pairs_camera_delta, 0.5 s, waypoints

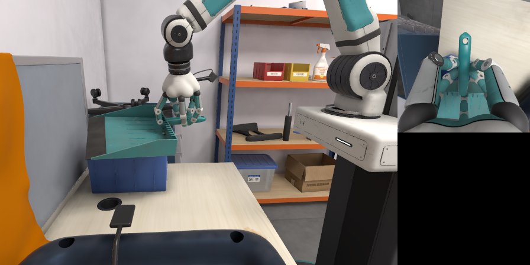R -46 -39 740, 4 84 54, -53 47 -70, 52, tips 0 -25 145, 19 1 144, 11 11 146, -35 51 146, -14 -7 146. Camera 404, 3 -96 -28

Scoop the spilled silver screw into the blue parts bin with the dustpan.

position x=-3 y=-59 z=+112 rotation rx=+8.6 ry=-9.8 rz=-2.6 grip=-15 thumb thumb_x=+4 thumb_y=+21 thumb_z=-11 index index_x=-35 index_y=-16 index_z=-23 middle middle_x=-38 middle_y=-22 middle_z=-37 ring ring_x=+28 ring_y=-32 ring_z=-12 little little_x=+27 little_y=+36 little_z=-35
